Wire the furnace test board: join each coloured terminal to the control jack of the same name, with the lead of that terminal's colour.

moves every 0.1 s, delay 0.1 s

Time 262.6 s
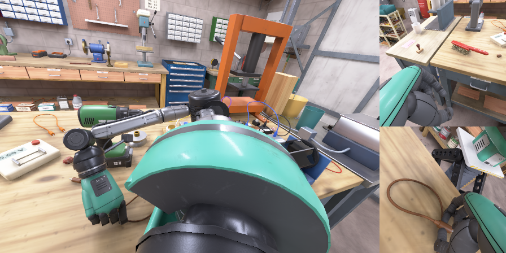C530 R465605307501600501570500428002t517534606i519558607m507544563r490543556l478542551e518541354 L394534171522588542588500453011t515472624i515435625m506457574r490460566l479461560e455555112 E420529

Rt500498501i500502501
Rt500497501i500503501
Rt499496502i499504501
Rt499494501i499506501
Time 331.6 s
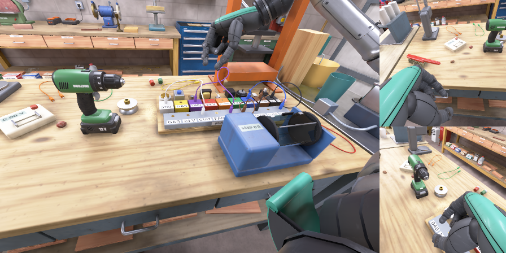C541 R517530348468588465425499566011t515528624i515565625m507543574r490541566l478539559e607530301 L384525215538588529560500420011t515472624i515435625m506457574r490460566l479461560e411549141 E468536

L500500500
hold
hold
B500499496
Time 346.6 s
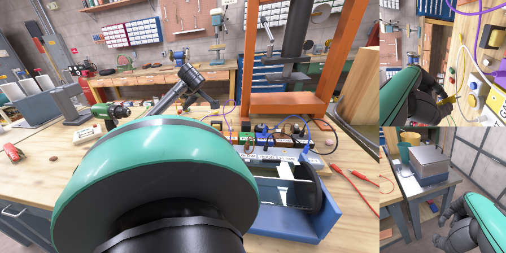C531 R607535170478588543589500546011t515528624i515565625m507543574r490541566l478539559e531534103 L488567398443572539447503416001t518464624i516441625m507455563r490457556l478459551e437569323 E580530

L503533500504503506500m500501503l501501502e498518483
L501528500
L500524500500501500500
L500521500
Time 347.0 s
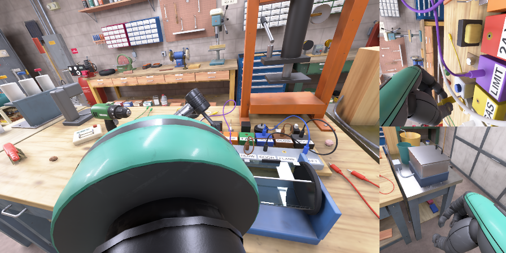C531 R607535170478588543589499546011t515528624i515565625m507543574r490541566l478539559e531534103 L489578398440567543444503417001t518464624i516440625m507456566r490458558l479460553e436574318 E580530

L500512500
hold
hold
hold
L499501499501500502500
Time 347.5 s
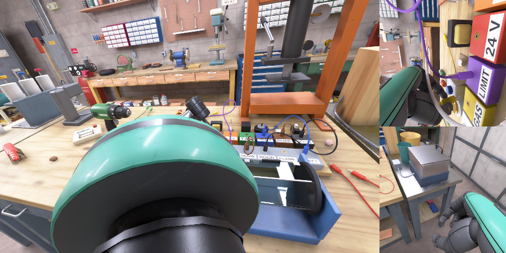C531 R607535170478588543589499546011t515528624i515565625m507543574r490541566l478539559e531534103 L489583398440567544443503418001t518464624i516440625m507456566r490458558l479460553e436575316 E580530

L498501499502500505500e501503499
L498502499503499506500
L498502498503499506500t497496499m500500501r500500501l500500501e502505498
L498502498503500507500
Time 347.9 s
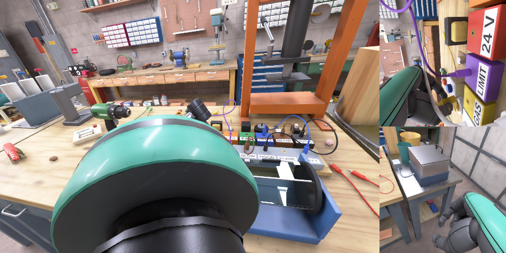C531 R607535170478588543589500546011t515528624i515565625m507543574r490541566l478539559e531534103 L488583398435561545444502417001t518464624i516440625m507456566r490458559l479460553e436576315 E580530

L497502498502500507500
L497502498502500506500e499500499
L498502499503500506500e501505497
L499504499
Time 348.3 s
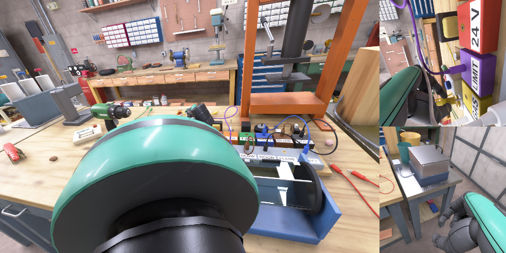C531 R607535170478588543589500546011t515528624i515565625m507543574r490541566l478539559e531534103 L487584397430553547444499417001t515464624i516440625m507456567r490458559l478460554e436576314 E580530

L499504500501500502500e502506496
L499504500e502506496
Li501505499
Lt501495499i501506499m500500499r500500499l500500499
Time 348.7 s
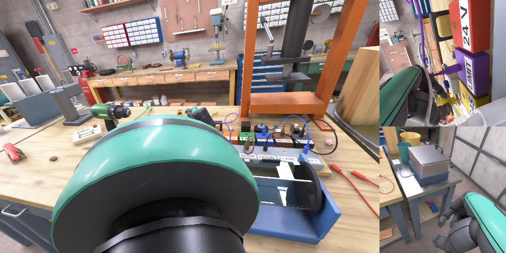C531 R607535170478588543589499546011t515528624i515565625m507543574r490541566l478539559e531534103 L487585397428550548444499417001t515464624i516440625m507456567r490458559l478460554e437578313 E580530

Lt501493498i501507498m500499498l500499499
Lt501492498i501509497r500499498l500499498
Lt501491497i501510497m500499498r500499498
Lt501489497i501510497l500499498
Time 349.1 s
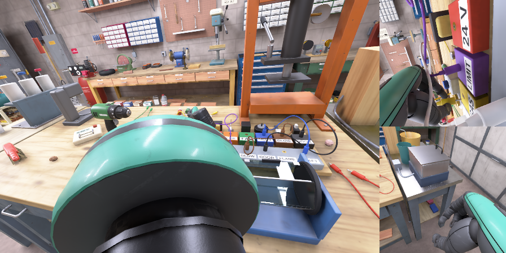C531 R607535170478588543589500546011t515528624i515565625m507543574r490541566l478539559e531534103 L487585397428550548444499417001t515464624i516441625m507455565r490458558l478459552e437578313 E580530

L499499500500500499500m500500498r500500498
L498499500499500496500
L498498501499501494500i502511496
L499497501499501494500t500493498i501508498
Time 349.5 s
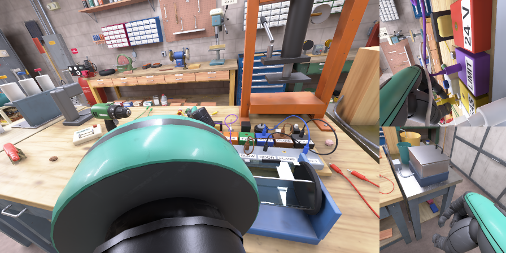C531 R607535170478588543589500546011t515528624i515565625m507543574r490541566l478539559e531534103 L486585397430554547444500417000t515463624i516441625m507455563r490457556l478458551e437580312 E580530

L499497500499500494500t500496499i501505499m500500501r499500501l501501501
L499498500499500494500m500500502r500500502l501501502
L499498500499500495500m500500503
L499498500499500495500r500501502
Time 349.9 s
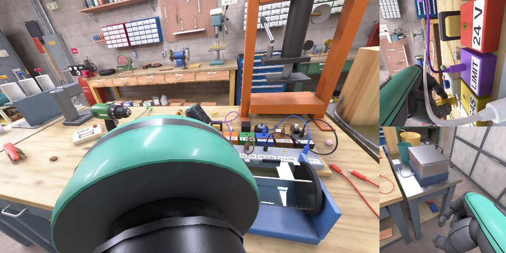C531 R607535170478588543589499546011t515528624i515565625m507543574r490541566l478539559e531534103 L486585397436561547444504418001t515464624i516441626m507455564r490458557l478459552e437581310 E580530

L499499501499501495500
L500500501499501495500
L500501500
L500502500500500498500t501494498m500501501l500501501
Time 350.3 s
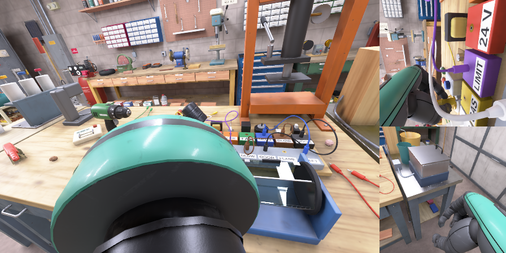C531 R607535170478588543589499546011t515528624i515565625m507543574r490541566l478539559e531534103 L486585397441566546443507418001t515464624i516441626m507455566r490458559l478459553e438583309 E580530

L500502500
hold
hold
hold
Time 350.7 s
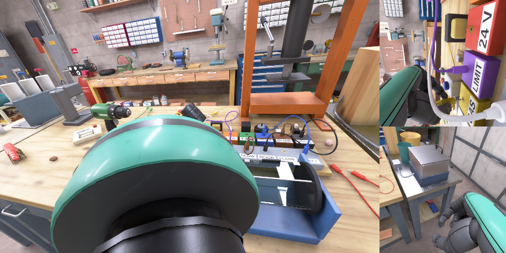C531 R607535170478588543589499546011t515528624i515565625m507543574r490541566l478539559e531534103 L486586397442567546443507418000t515464624i516441626m507456567r490459559l478460554e438583308 E580530

L499501501
L499502502
L499504501
L500504500
L501503499
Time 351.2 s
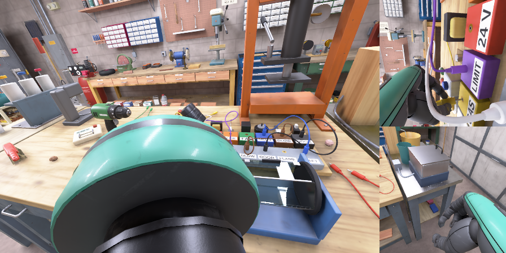C531 R607535170478588543589499546011t515528624i515565625m507543574r490541566l478539559e531534103 L486587397441567546443507418000t515464624i516441626m507456567r490459559l478460554e437583307 E580530

L501501498
L501500497
L501500497
hold
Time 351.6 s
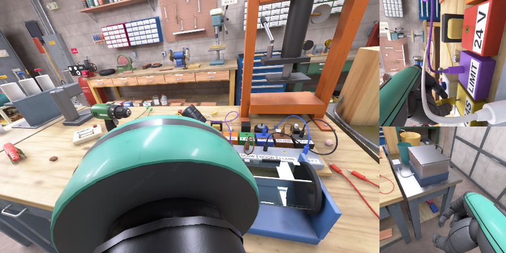C531 R607535170478588543589499546011t515528624i515565625m507543574r490541566l478539559e531534103 L486587397442566546443507418000t515464624i516441626m507456567r490459559l478460554e437584307 E580530

hold
Lt500495499i501506498
hold
Lt500494498i501508497r500500501
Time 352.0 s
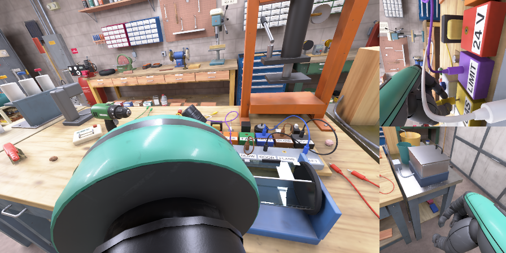C531 R607535170478588543589499546011t515528624i515565625m507543574r490541566l478539559e531534103 L486587396441566546443507418000t515464624i516441626m507456567r490459559l478460554e437584307 E580530

Lt501489496i502512496m500500499r500499500l501499500
Lt501487496i502513496m500499498r500499498l501499499
L500503500l500499498
L499506499m500499498r500499498
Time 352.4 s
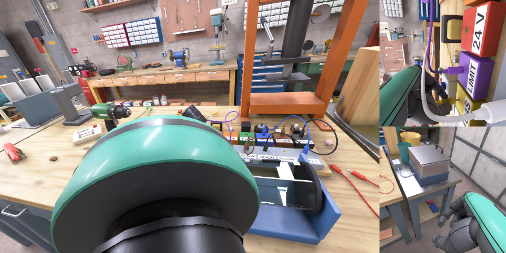C531 R607535170478588543589499546011t515528624i515565625m507543574r490541566l478539559e531534103 L487587396441566547443507418000t515463624i516442625m507456565r490458558l479459553e437584307 E580530

L499507499t501486495i502514494r500499498
L499508499t503483494i503518493l500499499
L498509500t503480493i504520492m500500499
L497510500t503478491i504522490
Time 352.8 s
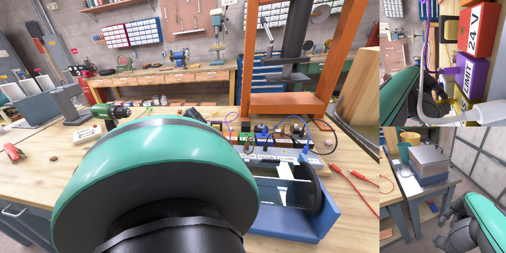C531 R607535170478588543589499546011t515528624i515565625m507543574r490541566l478539559e531534103 L487589396442566547443508418000t514462624i516442625m507455564r490457556l478458551e437584306 E580530

L497512500498499500500t504477490i502524489
L496512500t505483493i499518492
L495512501t507483493i501519492m500500501r500501501l501501501
L494509502t507482493i504521491
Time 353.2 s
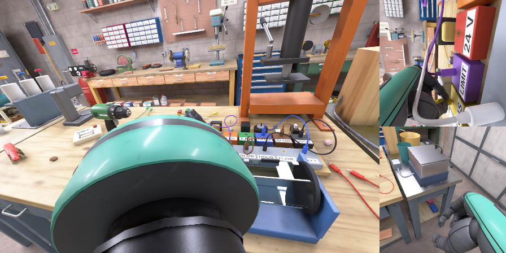C531 R607535170478588543589499546011t515528624i515565625m507543574r490541566l478539559e531534103 L487591396442567547443508418000t510458622i516443625m507455563r490457556l478458551e437585305 E580530

L495506503t506486495i503518493
L496501504t506489496i502516493m500501501r500500501l500500501e498496504
L496497505t504495498i502510496m499501502
L497496504t502499500i500506498m499501503r500501502l500501502
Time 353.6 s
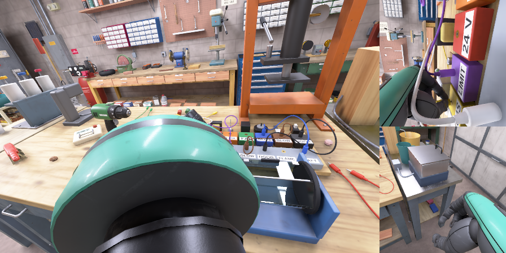C531 R607535170478588543589500546011t515528624i515565625m507543574r490541566l478539559e531534103 L487590396442567546443507418000t514456622i517445625m507456564r490458558l478459552e437584306 E580530

L497497503m500500504r500501503l501501503
L496498503
Lm500500502r500500502
Ll500500501
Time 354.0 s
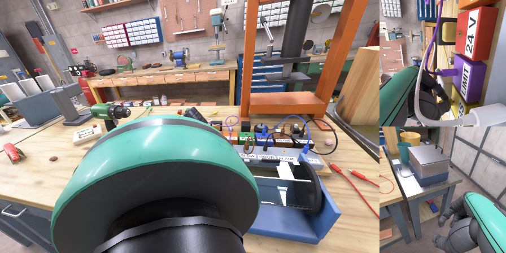C531 R607535170478588543589500546011t515528624i515565625m507543574r490541566l478539559e531534103 L487590396442567546443507418000t516459623i517446625m507456568r490459560l479460555e437584307 E580530

Lm500500501
Lt499500499i500501499m500500502r500501502l500500501
Lt499507500i499494500m500500502r500500502l500501502
Lt499511501i499490501m500500502r500500502l501501503
Lt498511501i498490501m500500502r500500502
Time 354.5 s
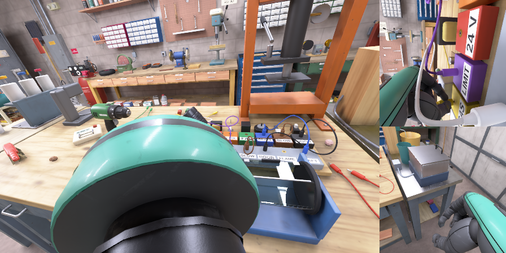C531 R607535170478588543589500546011t515528624i515565625m507543574r490541566l478539559e531534103 L487590396442567546443507418000t516462623i516444624m506456571r490459563l478461557e437584307 E580530

Lt499507501i499492501m500500502l500500502
Li499498500m500500502r500500502
L502500499t500501500r500501501
L502500499500500499500t500499500i500501500
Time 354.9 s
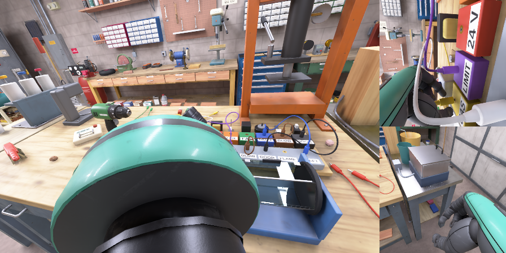C531 R607535170478588543589499546011t515528624i515565625m507543574r490541566l478539559e531534103 L487590396441567546444507418011t515471624i515435625m507456574r490459566l478461560e437584307 E580530

L500497500497501495500
L498495501494501491500
L496494503491501487500
L495493504490502485500
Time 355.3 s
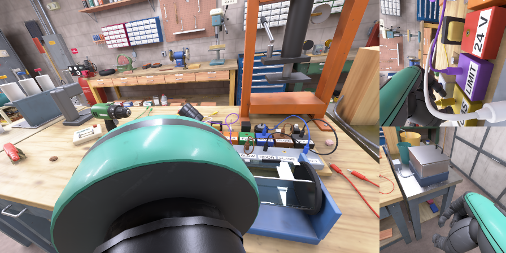C531 R607535170478588543589499546011t515528624i515565625m507543574r490541566l478539559e531534103 L486588397451577540444507418010t515470624i515435625m507456574r490460566l478461560e439585307 E580530

L495492504490502484500
L495492503489502485500
L495493504489502485500
L496493504490501485500
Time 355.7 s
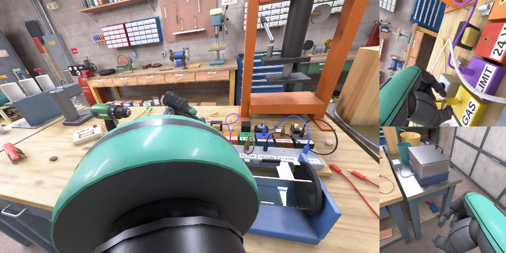C531 R607535170478588543589499546011t515528624i515565625m507543574r490541566l478539559e531534103 L485586398472592528443507418010t515470624i515435625m507456574r490460566l478461560e442587309 E580530

L496494503491501486500
L496495503492501489500
L498497502496501494500
L499499500499500498500
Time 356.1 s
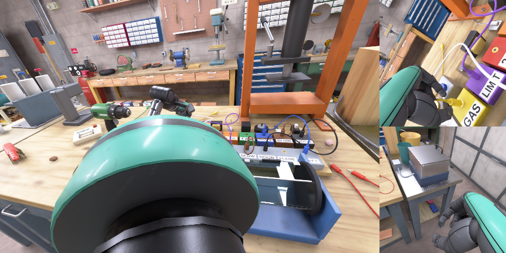C531 R607535170478588543589499546011t515528624i515565625m507543574r490541566l478539559e531534103 L485584398488598518443508418010t515470624i515435625m507456574r490460566l478461560e444588312 E580530

hold
L500500500
hold
L500501501
L501502501t500498500i500502500
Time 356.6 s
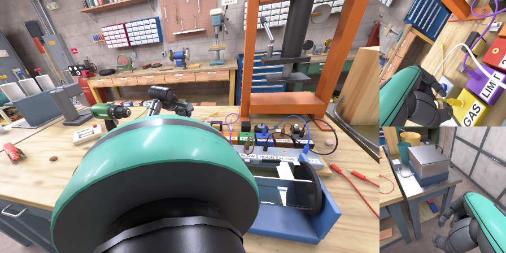C531 R607535170478588543589499546011t515528624i515565625m507543574r490541566l478539559e531534103 L484584398488598518444508418010t515470624i515435625m507456574r490460566l478461560e444588311 E580530

Lt500495500i500504500
Li501505500
Lt500496500i501505500
Lt500496500i501505500
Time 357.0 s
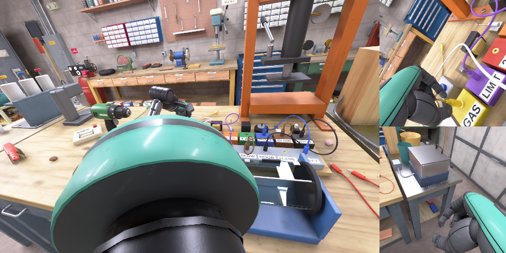C531 R607535170478588543589499546011t515528624i515565625m507543574r490541566l478539559e531534103 L485585399488598518444508418004t515467624i515439625m507456574r490460566l478461560e444588311 E580530

Lt500496500i500505500
Lt500495500i500505500
Lt500501500i501505500
L500500500t500499500
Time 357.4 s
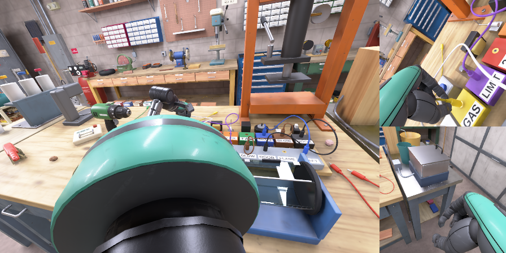C531 R607535170478588543589499546011t515528624i515565625m507543574r490541566l478539559e531534103 L485585399488598518444508418000t515463625i516445626m507456574r490460566l478461560e444588311 E580530

L501500498t500493498i501506498l500500499
L501501497t501488496i501510496m500500497r500500497l501500497
L501503498t501487496i501511496
L501505499i502511496m500500497r500500497l501499497
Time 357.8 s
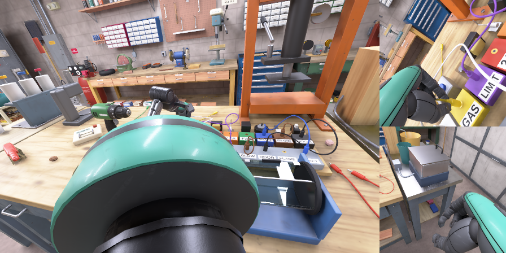C531 R607535170478588543589499546011t515528624i515565625m507543574r490541566l478539559e531534103 L485585398488598518444508418000t515461624i516446626m507456572r490460564l479461558e444588311 E580530

L500507499m500500497r500500497l501500498
L499510500m500500497l500500498
L499512501m500500497r500500497l500500498
L499513501
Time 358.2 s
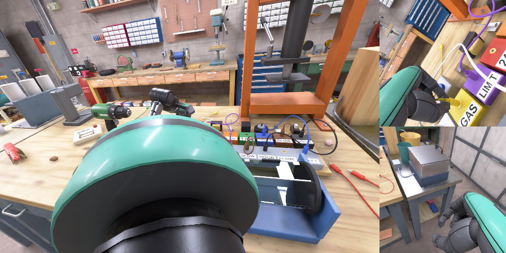C531 R607535170478588543589499546011t515528624i515565625m507543574r490541566l478539559e531534103 L485586398488597519444509418000t514460624i516446626m507456568r491460561l479460555e444589310 E580530

L500513500m500500497r500499497l500499498
L499516500
L499518500m500500497r499499498l500499498
L499520501t503494498i502509497m500499498r499499499l500499499
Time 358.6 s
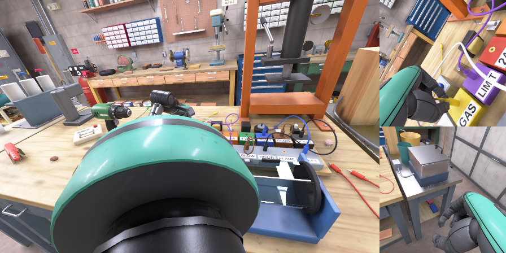C531 R607535170478588543589499546011t515528624i515565625m507543574r490541566l478539559e531534103 L485587398489597520444510418000t513459624i516445626m507456566r491459558l479459553e444590310 E580530

L499521501m500499500r499498500
L499520501
L499515500m500501502r500500501l500501501
L500510501
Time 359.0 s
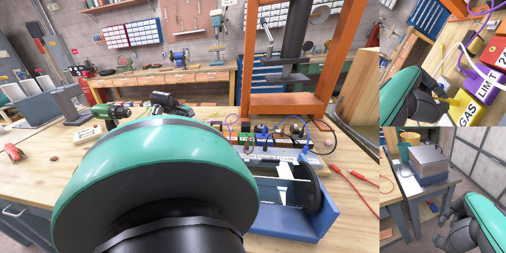C531 R607535170478588543589499546011t515528624i515565625m507543574r490541566l478539559e531534104 L485587398488597521444511418000t512459623i516445626m507455565r490458557l478459552e444590310 E580530

L501504502
L501500501
L501500500
Lt502492498i501511497m500500499
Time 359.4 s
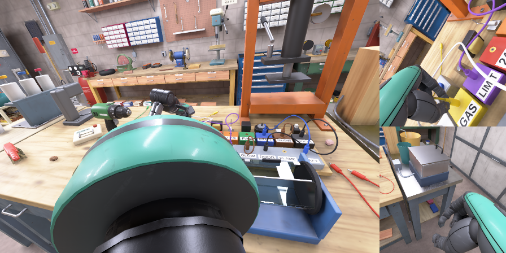C531 R607535170478588542589499546011t515528624i515565625m507543574r490541566l478539559e531534102 L485586398488598518444509418000t514460624i517446626m507456566r490458558l478460553e444589310 E580530

Lt502490497i501512496r500499499l501499499
L501501499m500499498
Lr500499499l500499499
Lt502495498i501506497m500500501r500500501l500500501
Lt502504500i500497499m500501506l500500503
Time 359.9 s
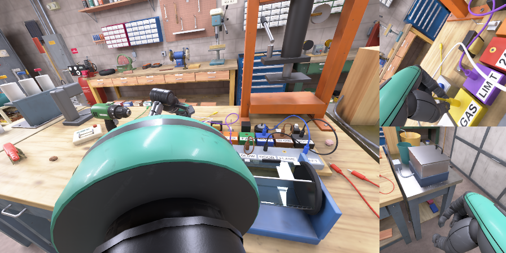C531 R607535170478588543589499546011t515528624i515565625m507543574r490541566l478539559e531534103 L485586398488598518444509418000t513460624i516446626m507455564r490457557l478458552e444589310 E580530

Lt502510500i499491499r500501505l501502506
Lt502511501i499490500r500501504l500501504
Lt501509500m499500503
Lt500503500m499500504r500500502l500500502
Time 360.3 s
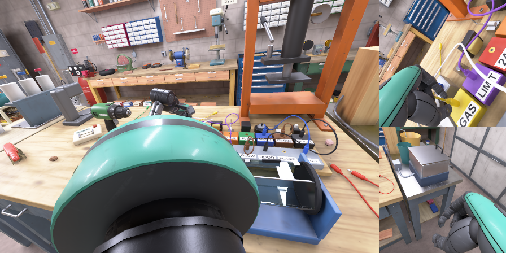C531 R607535170478588543589499546011t515528624i515565625m507543574r490541566l478539559e531534103 L485586398488598518444508418006t515468624i516439625m507456570r490459562l478460557e444589310 E580530

Li500499500m500500504r500500502
Lt500499500m500500505r500500502
Li500501500m500500504r500500502
L500499501l501501501
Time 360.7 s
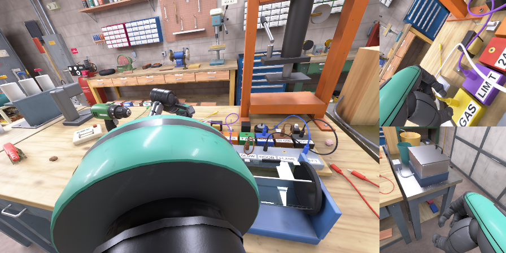C531 R607535170478588543589499546011t515528624i515565625m507543574r490541566l478539559e531534103 L485586398488598518444508418011t515471624i515435625m506456575r490459564l478460559e444589310 E580530

L500497500r500501501
L500495500r500501501
L500496500
L500498500m500500498
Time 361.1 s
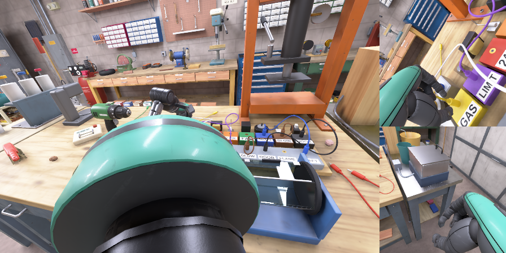C531 R607535170478588543589499546011t515528624i515565625m507543574r490541566l478539559e531534103 L485585398488598518444508418010t515471624i515436625m506456577r490460566l479461560e444588311 E580530

hold
Lm500500498
hold
hold
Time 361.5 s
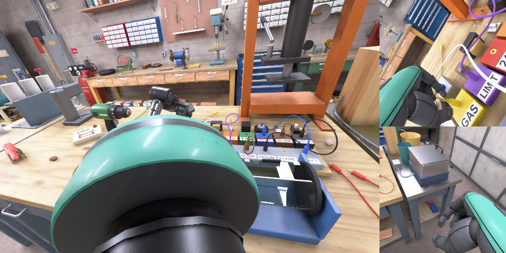C531 R607535170478588543589499546011t515528624i515565625m507543574r490541566l478539559e531534103 L485585398488598518444508418010t515471624i516436625m506456575r490460566l479461560e444588311 E580530

L501502501
L501504502t500498500i500503500
Lt500496500i500505500
L500501501i500505500
Lt500496500i501505500
